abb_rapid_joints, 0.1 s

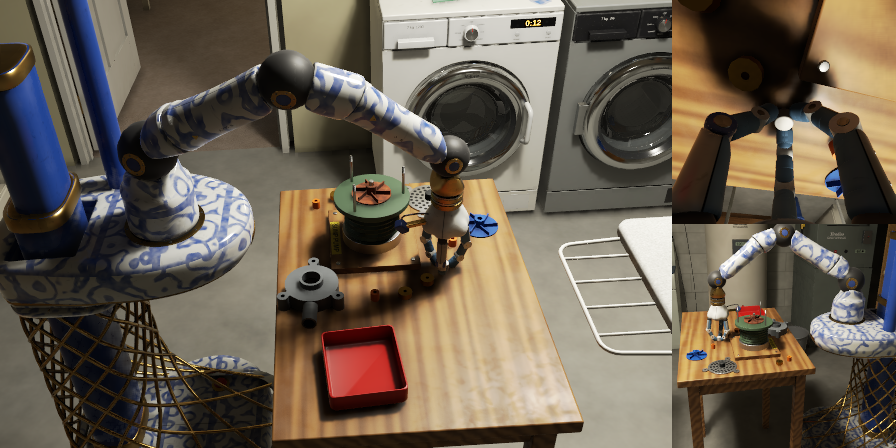R joints 21 53 22 79 -22 51 -68, 613 -73 816, 1 0 -100, 28 96 0, 16, tips 0 -15 147, 14 7 147, -14 9 148. Torso joints 508. Base. Camera 410 -1197 1784, -1 80 -61, 100 -3 -4
MoveAbsJ [20.9,53.5,21.7,78.9,-22.0,51.4,-67.6], vmax, fine, tool0;
g_MoveTo 15.6;
Set_thumb [0.0,-15.4,147.2];
Set_index [13.7,6.9,146.8];
Set_middle [-14.1,9.0,147.9];
Set_torso [507.9];
Set_base [0.0,0.0,0.0];

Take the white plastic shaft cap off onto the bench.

MoveAbsJ [20.9,53.5,21.7,78.8,-22.0,51.5,-67.6], vmax, fine, tool0;
g_MoveTo 18.5;
Set_thumb [0.0,-17.3,146.1];
Set_index [15.8,7.9,145.8];
Set_middle [-16.0,10.0,146.9];
Set_base [0.0,0.1,0.0];
